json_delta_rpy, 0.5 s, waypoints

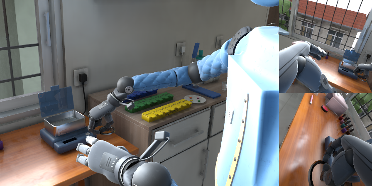R 550 -383 791, 5 -9 -99, 93 37 1, 0, tips 17 36 107, 25 54 109, 6 44 64, -13 42 57. L 448 41 974, 5 -86 -51, -96 10 -26, 96, tips 17 13 122, 29 -106 123, 6 -107 125, -18 -107 121. Camera 356 688 1381, 3 -93 -36, -100 -5 4

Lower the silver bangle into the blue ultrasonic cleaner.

{"right": {"position": {"x": 82.6, "y": -29.1, "z": 165.5}, "rotation": {"roll": -0.4, "pitch": 0.2, "yaw": 17.7}, "grip": 0.01, "thumb": {"thumb_x": 2.9, "thumb_y": 13.9, "thumb_z": -7.3}, "index": {"index_x": -1.0, "index_y": -13.8, "index_z": -9.3}, "middle": {"middle_x": 0.0, "middle_y": 0.3, "middle_z": -0.1}, "ring": {"ring_x": 0.2, "ring_y": -0.6, "ring_z": 0.5}}, "left": {"position": {"x": 0.0, "y": 0.0, "z": -0.1}}}
